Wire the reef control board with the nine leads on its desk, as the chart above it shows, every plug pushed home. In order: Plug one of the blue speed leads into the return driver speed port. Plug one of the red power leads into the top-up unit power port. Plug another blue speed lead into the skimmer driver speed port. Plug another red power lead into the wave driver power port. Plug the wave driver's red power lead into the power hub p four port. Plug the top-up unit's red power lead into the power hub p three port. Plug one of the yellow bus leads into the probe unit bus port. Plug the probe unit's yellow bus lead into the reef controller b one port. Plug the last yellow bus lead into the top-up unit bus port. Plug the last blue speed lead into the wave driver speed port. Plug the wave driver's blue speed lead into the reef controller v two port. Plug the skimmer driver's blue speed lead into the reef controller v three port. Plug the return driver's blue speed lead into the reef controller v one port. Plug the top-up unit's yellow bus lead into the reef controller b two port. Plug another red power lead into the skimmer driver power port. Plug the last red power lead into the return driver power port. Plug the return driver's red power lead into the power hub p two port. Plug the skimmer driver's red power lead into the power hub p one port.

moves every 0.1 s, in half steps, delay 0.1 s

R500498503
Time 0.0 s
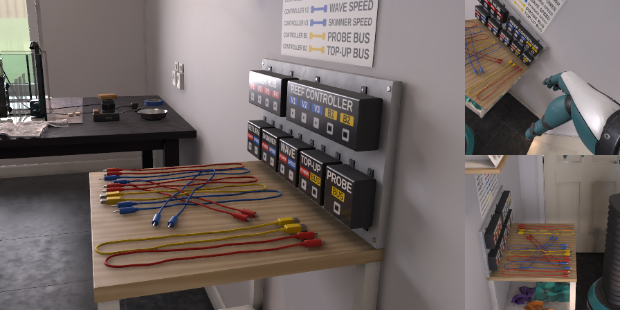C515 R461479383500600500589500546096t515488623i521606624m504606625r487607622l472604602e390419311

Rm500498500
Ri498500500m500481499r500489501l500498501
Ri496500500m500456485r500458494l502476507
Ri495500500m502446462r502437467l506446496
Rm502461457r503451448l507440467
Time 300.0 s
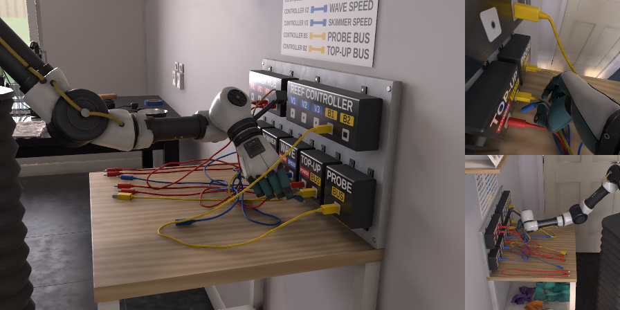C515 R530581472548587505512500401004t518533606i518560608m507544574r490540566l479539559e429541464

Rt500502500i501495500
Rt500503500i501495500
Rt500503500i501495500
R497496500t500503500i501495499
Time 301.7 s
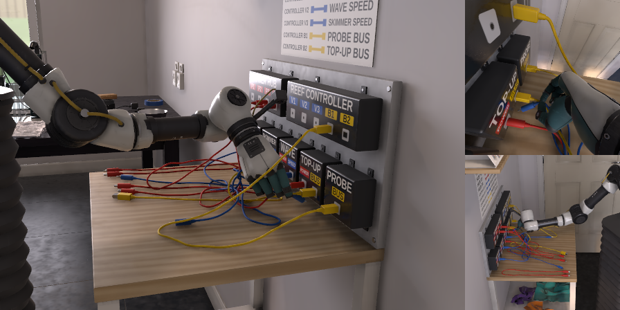C515 R530580472548587505512500401000t518538607i519552608m507544567r490540559l479540554e429541463

R492468499m500500497l500501498
Rm500501498r499501498
Rr499501499l500501499
hold
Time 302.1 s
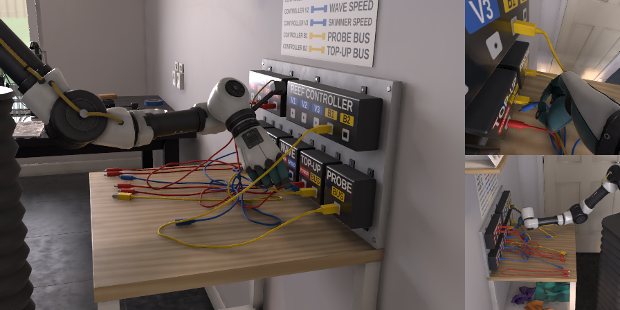C515 R529576472548587505512500401000t518538607i519551608m507544563r490541557l479541552e429541462

Rr500502499
hold
hold
R494476502t501509494i502490494
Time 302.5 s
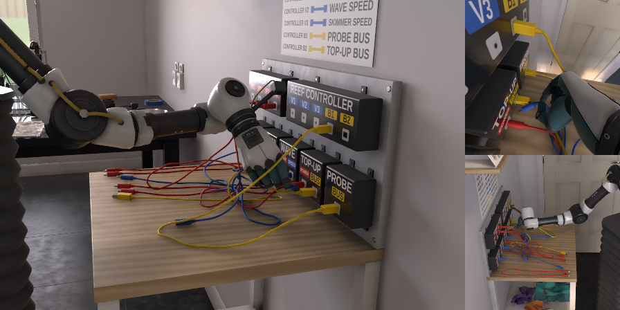C515 R529576472548587505512500401000t518538607i519551608m507545563r490543556l478542551e429541462

R488458507t501512492i503488492
R475440513500498500500
R461434518t501513492
R454430521
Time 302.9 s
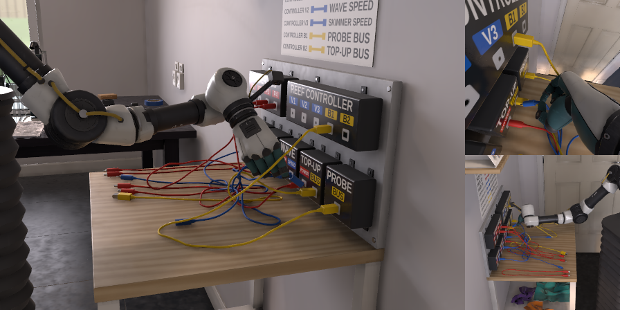C515 R527569473548587506512500401000t518538606i519551607m507545563r490543556l478542551e428541461

R455434523
R463440520
R473450517
R485468511
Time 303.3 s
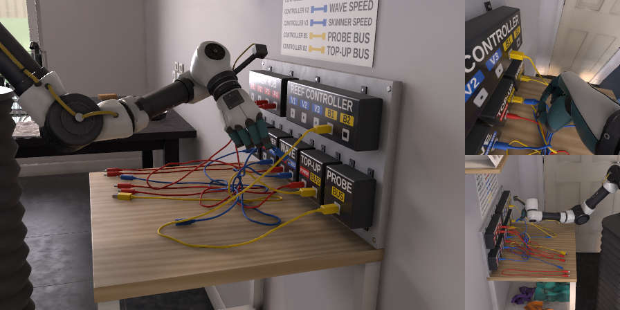C515 R519556477548587506513499401000t518538606i519551607m507545563r490543556l478542551e427542461

hold
hold
hold
hold
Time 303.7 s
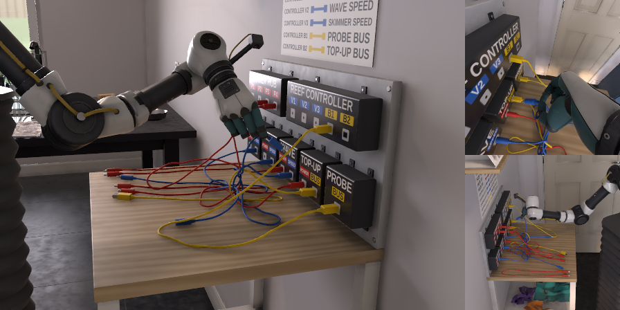C515 R517553478548587506513499401000t518538606i519551607m507545563r490543556l478542551e427542463

R496478501502500499500
R496462501
R497452500
R497454500
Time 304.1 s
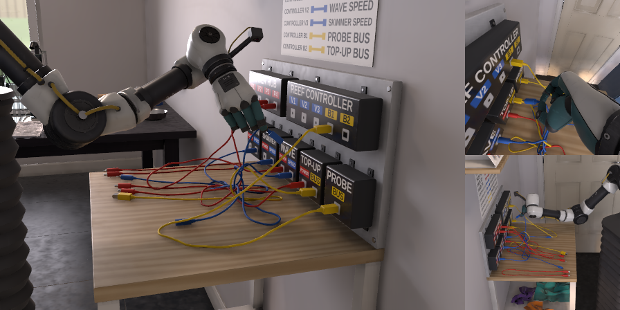C515 R517549478548587506513500401000t518538606i519551607m507545563r490543556l478542551e428542463

R497454500500502500500
R496458498
R497460500
R497466500
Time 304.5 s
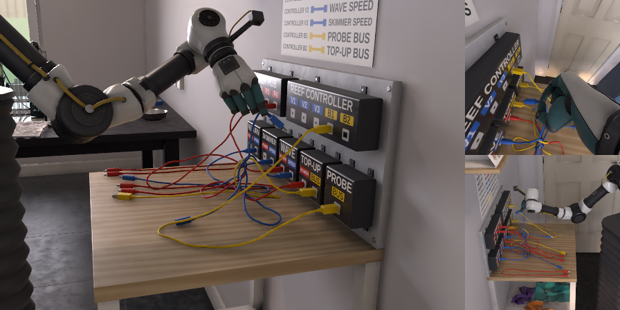C515 R517541478548587506512500401000t518538606i519551607m507545563r490543556l478542551e431539464

R497476500
hold
hold
hold
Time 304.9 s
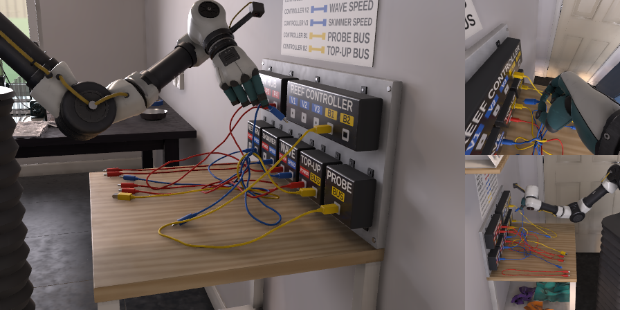C515 R517537478548587506512500401000t518538606i519551607m507545563r490543556l478542551e432538465

hold
R496496501
hold
R493496500500498500500
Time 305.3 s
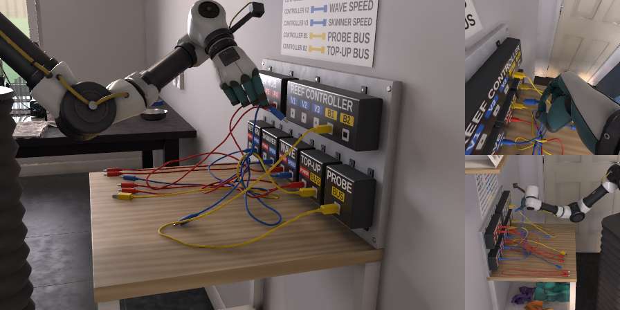C515 R517537478548587506512500401000t518538606i519551607m507545563r490543556l478542551e432538465

R487498502500490503500
R476500505499480506500
R464504509499468508500
R455508510497458510500
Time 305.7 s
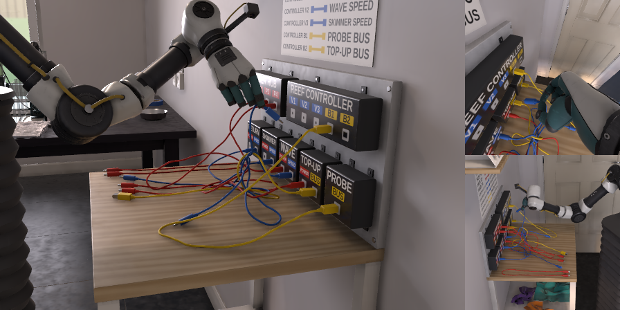C515 R514538479545589510521500402000t518538606i519551607m507545563r490543556l478542551e431539463

R452510513495448511500
R452512515497442512500i503488492
R457516522496434515500
R463522527497428517500
